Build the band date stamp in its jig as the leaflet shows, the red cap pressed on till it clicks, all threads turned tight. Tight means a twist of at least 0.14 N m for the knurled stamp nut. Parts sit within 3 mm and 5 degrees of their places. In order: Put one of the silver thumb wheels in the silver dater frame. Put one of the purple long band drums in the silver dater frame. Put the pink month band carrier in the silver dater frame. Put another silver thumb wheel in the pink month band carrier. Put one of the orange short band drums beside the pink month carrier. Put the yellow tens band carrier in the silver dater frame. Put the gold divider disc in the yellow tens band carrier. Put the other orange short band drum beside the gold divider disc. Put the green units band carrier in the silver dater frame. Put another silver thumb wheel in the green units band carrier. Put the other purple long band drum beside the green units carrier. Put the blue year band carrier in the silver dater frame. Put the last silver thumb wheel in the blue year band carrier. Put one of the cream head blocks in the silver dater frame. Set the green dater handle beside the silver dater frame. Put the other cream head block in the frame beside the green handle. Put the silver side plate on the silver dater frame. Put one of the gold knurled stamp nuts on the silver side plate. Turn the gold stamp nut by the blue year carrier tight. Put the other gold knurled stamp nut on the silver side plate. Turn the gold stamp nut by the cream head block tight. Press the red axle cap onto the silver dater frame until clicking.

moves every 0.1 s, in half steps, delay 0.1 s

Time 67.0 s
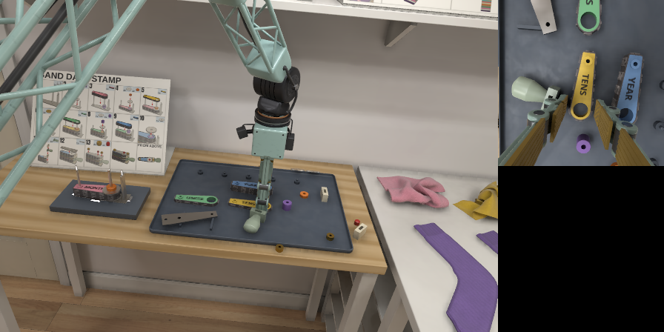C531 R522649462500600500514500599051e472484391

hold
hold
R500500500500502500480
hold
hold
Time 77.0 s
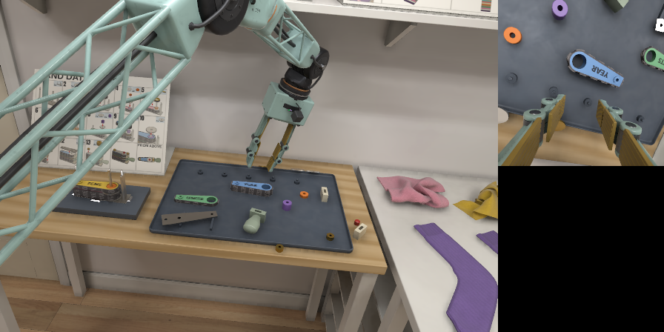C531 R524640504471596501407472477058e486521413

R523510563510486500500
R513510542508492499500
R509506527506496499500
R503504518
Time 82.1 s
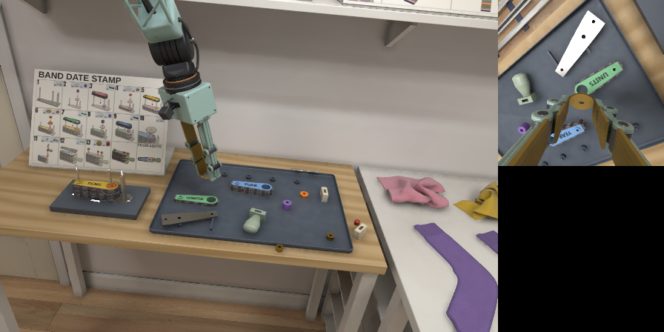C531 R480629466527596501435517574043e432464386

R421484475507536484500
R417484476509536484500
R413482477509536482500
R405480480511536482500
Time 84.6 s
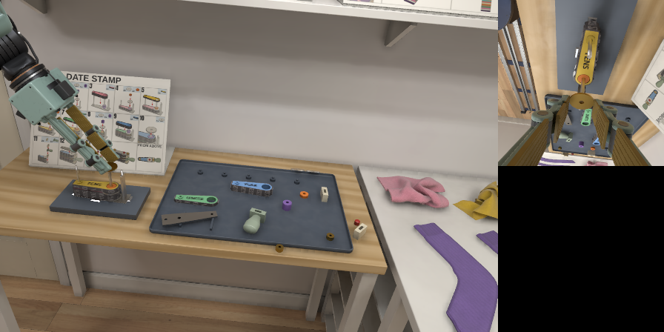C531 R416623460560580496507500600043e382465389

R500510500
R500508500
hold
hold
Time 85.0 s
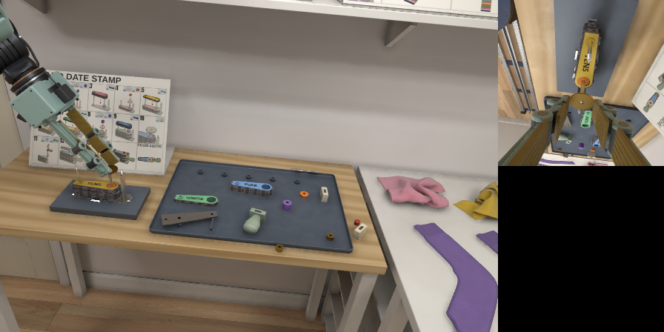C531 R416625460560580496507500600043e382465390

hold
R500508500
R500516500
R500530502
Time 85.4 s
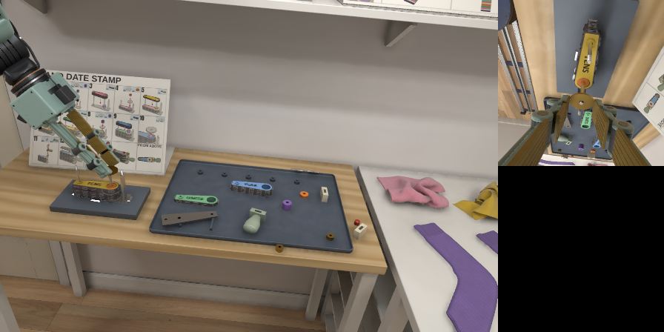C531 R416626460560580496507500600043e381466391

R500540500
R500544500
R500538500
R500528500
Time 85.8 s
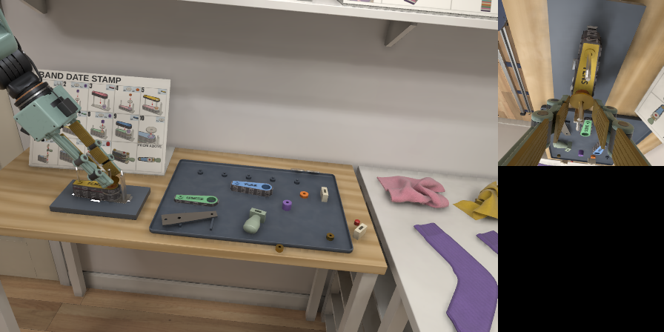C531 R416635460561579496507500600043e380471397

R500518500
hold
R500502500
hold
hold
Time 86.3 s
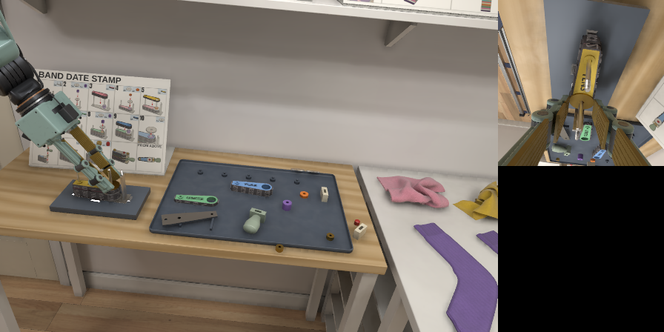C531 R416637460560580496507499600043e380472398

R500500500
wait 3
R500500500500500500510
R500500500500500500508
hold
hold
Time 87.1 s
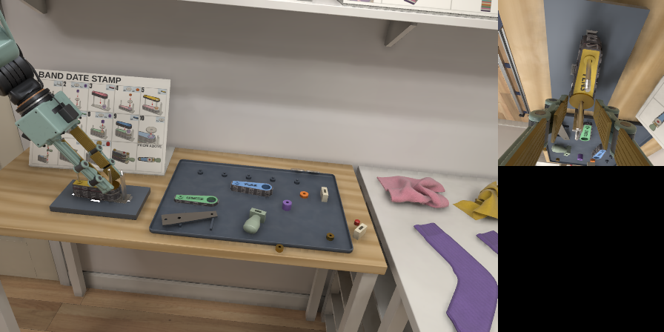C531 R416637460560580496507500600053e380472398

R498498500
R492490501
R494482501
R510478500
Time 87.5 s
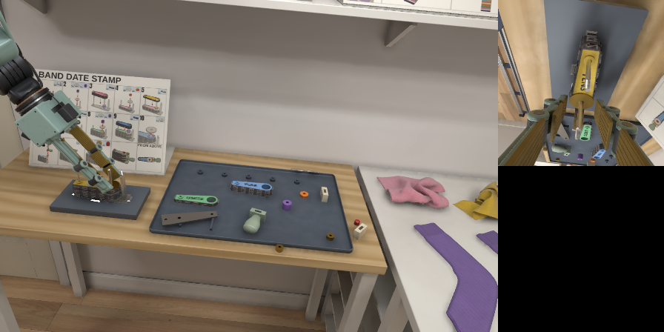C531 R415636460560580496507499600051e379471397

R536480500499500504500
R568486496499500506500
R595492496502500510500
R605500496502500512500
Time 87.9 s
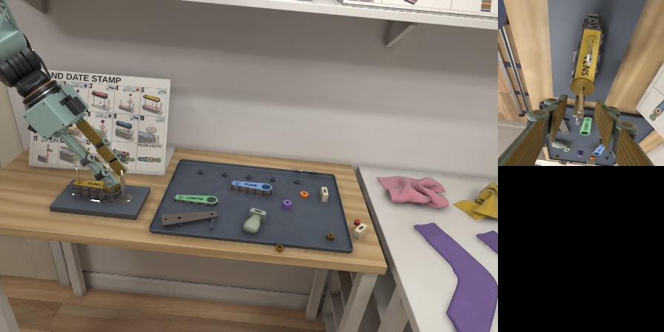C531 R426632459558582496507500600051e390467394

R611500495502500512500
R611502495502500512500
R611502497502500514500
R609504499502500514500
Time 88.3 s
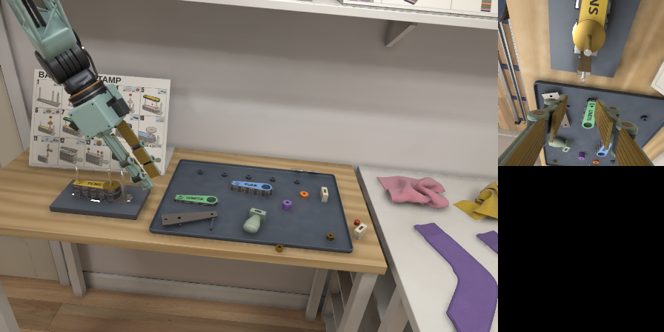C531 R447632459550586496508500600051e404464391

R610504501502500514500
R611504505503500516500
R611504509503498516500
R610504513503498516500
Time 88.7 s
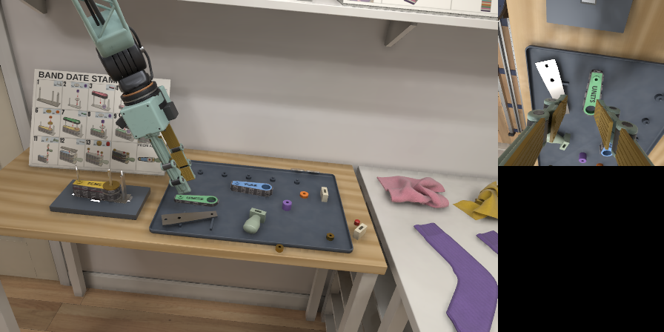C531 R474633459537593496508501600051e427465388

R610506515503500516500
R611506519503500516500
R609506521504500513500
R610506523504500513500
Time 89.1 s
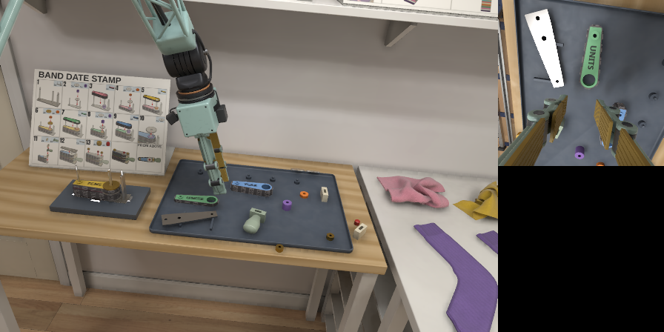C531 R497635463524597497508501600051e446470389

R608508526504500513500
R606508528504500513500
R607510530504500513500
R607510532504500511500
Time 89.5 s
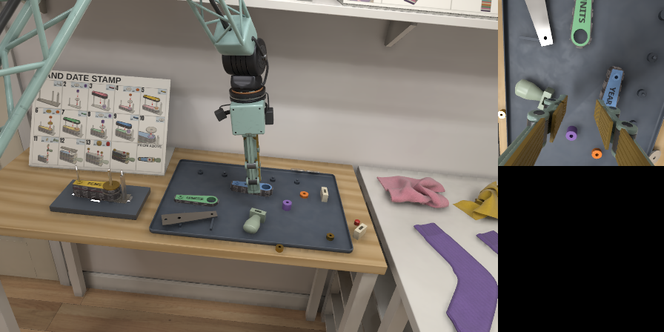C531 R521636469512599498508501600051e465480392

R605512532504500510500
R601512531503500508500
R592514527503500506500
R577516523503500504500
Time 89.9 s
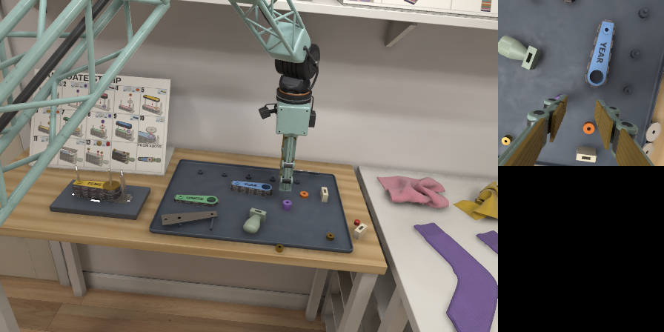C531 R543638475502600499508501600051e482495396

R556514519504500501500
R535512512504500499500
R519510507
R509510503
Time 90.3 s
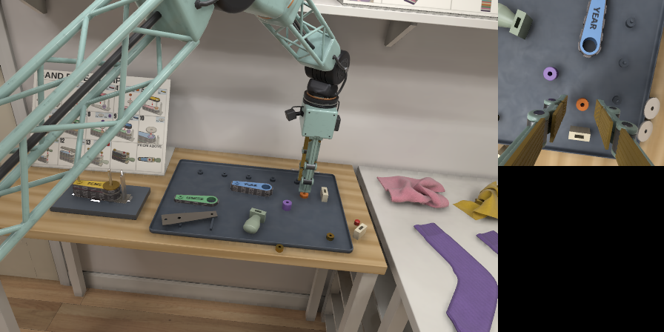C531 R554641479499600500508500600051e488503398

R502506502
hold
R500500500
hold
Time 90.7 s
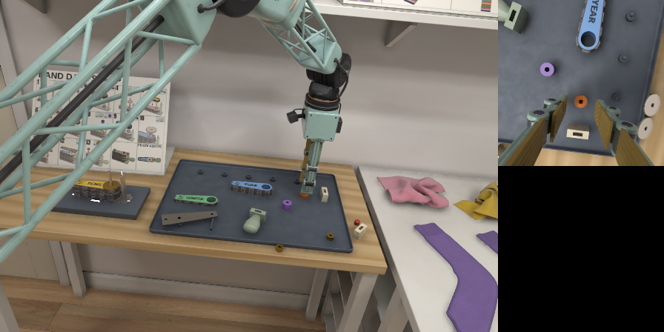C531 R555642479500600500508500600051e488503398

hold
R500508500500500500489
R500516500
R500528500
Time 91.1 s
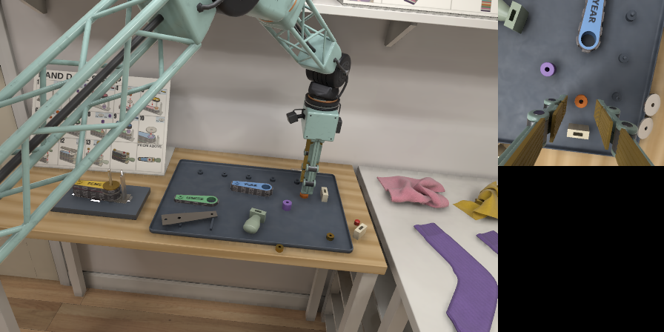C531 R555642479500600500508500600051e488503398

R498534500
R500530500
R500520500
R500508500
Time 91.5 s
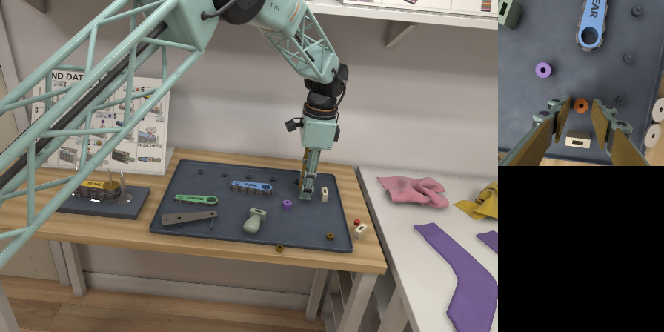C531 R555649479500600500508500600040e490507399

hold
hold
hold
R500500500500500500476
hold
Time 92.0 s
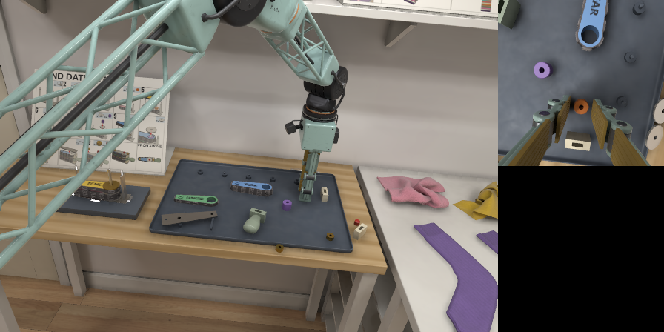C531 R555650479500600500508500600040e490507399

hold
hold
hold
hold
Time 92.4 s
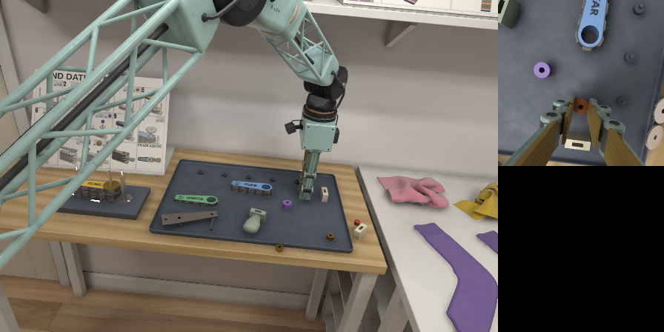C531 R555650479500600500508500600025e490507399

R500498500
R498492500
R490484500
R469478495
R446476491
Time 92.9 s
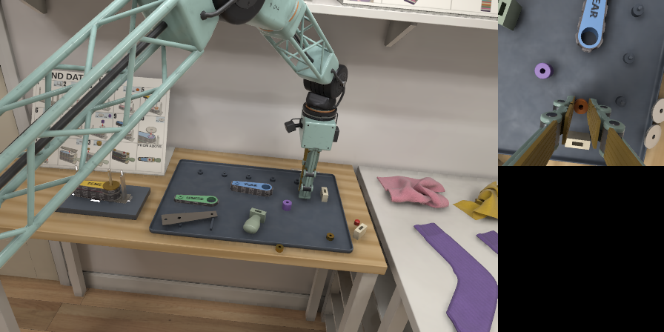C531 R553648479500600501508499600024e488503398

R421472489
R405472488
R398472485
R398474485
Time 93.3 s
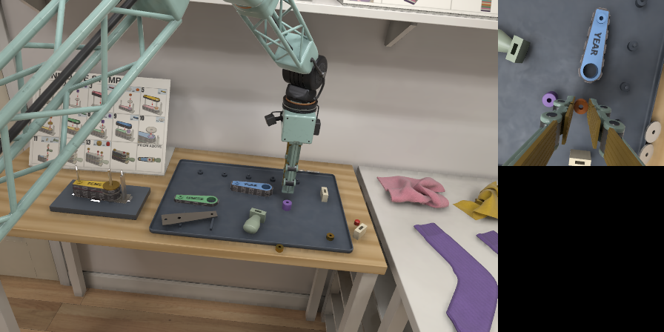C531 R538643477502600501508498600024e479493396

R398474485
R398476485
R396476484
R396476486
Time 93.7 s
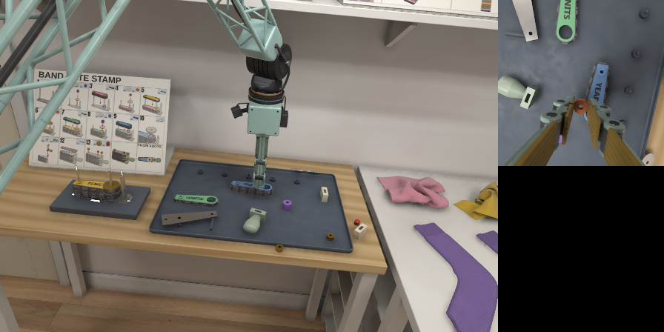C531 R513637473502600501508499600024e461479392

R396474486
R398476485
R398476485
R398476487
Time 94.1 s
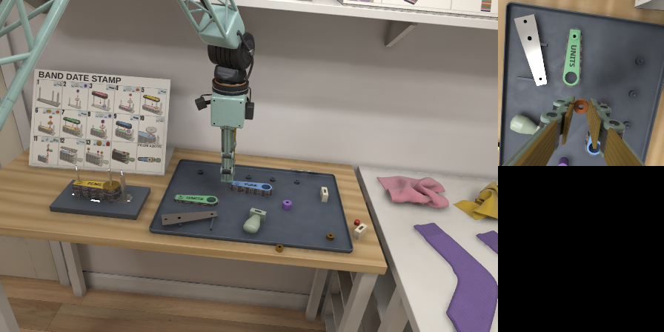C531 R491631470502600501508498600024e448469387

R398476485
R398476485
R396476486
R396476488
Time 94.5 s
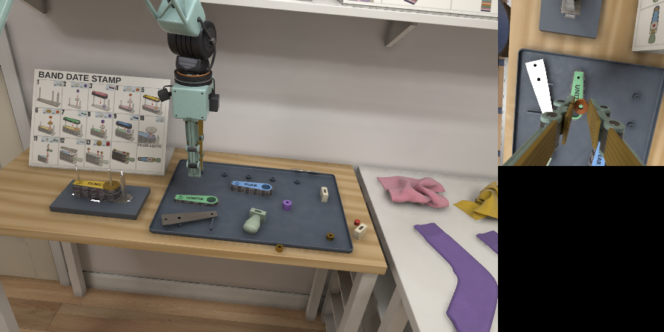C531 R469626467502600501508499600024e435462382

R398476487
R396476486
R396476486
R396478488
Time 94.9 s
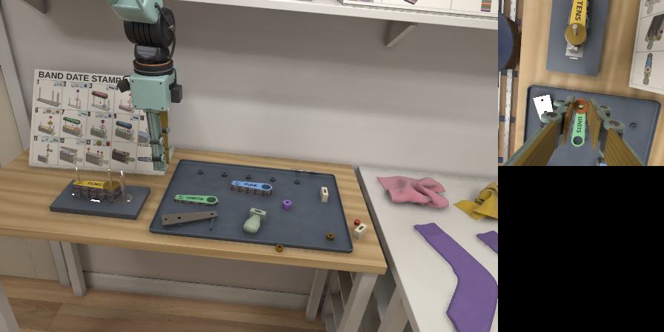C531 R446621463502600501508499600024e422456377

R400484487
R407490488
R423498491
R442506492
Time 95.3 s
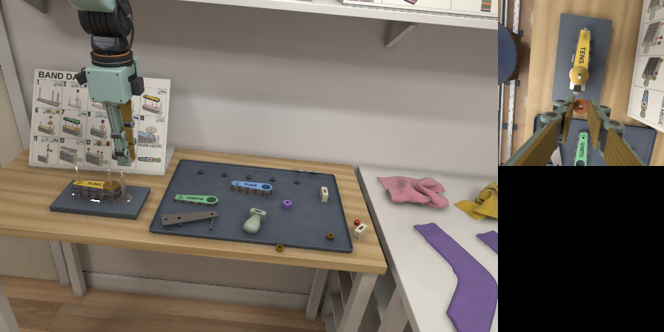C531 R425618460502600501508499600024e412453373

R465512496
R480512500
R492510501
R498506500
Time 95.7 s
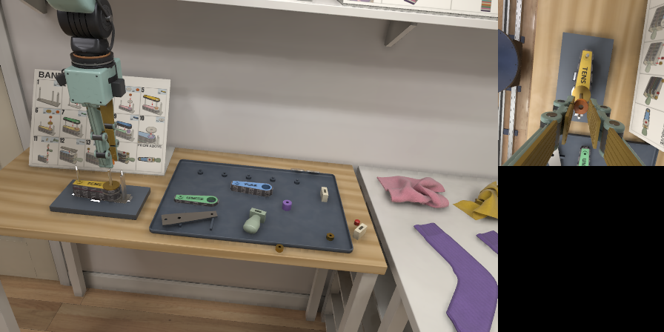C531 R418620459501600500508500600024e410453374

hold
R500502500
hold
hold
hold
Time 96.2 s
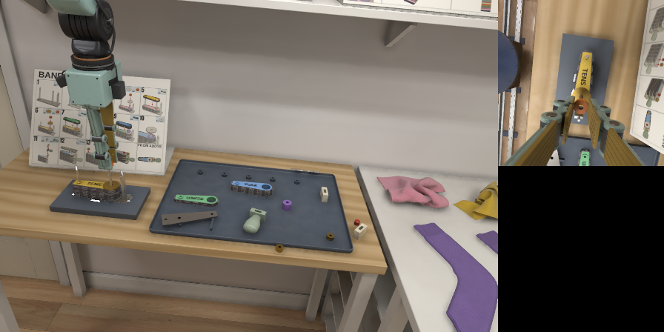C531 R418621459500600500508500600024e410454375

R500504500
R500510500
R500512502
R500510500
R500510500
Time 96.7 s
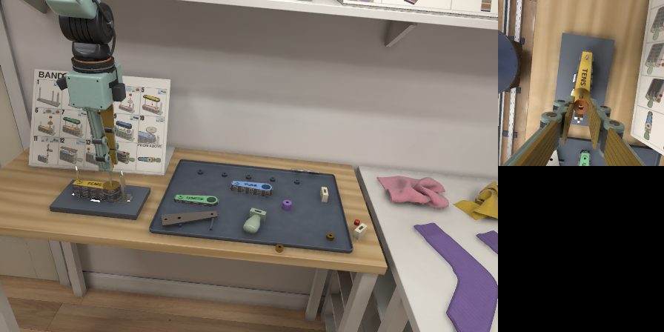C531 R418623460500600500508500600024e410455376

R500510500
R500508500
R500504500
hold
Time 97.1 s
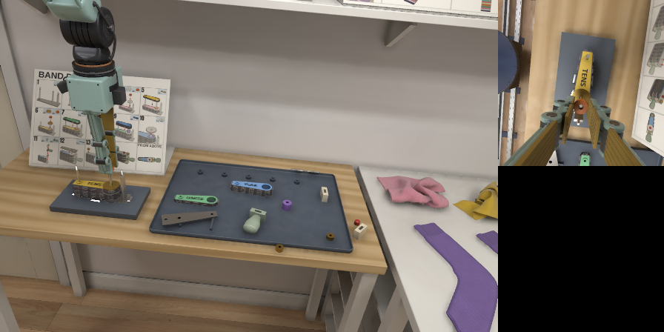C531 R418625460500600500508500600024e411455377

hold
R500506500
R500516500
R500528500
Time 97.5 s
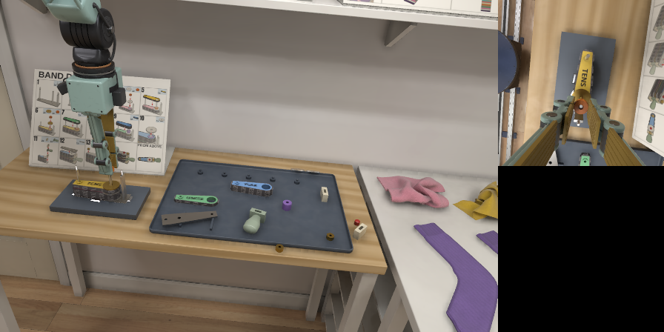C531 R418626460500600500508500600024e411456378

R500538500
R500542500
R500536500
R500524500
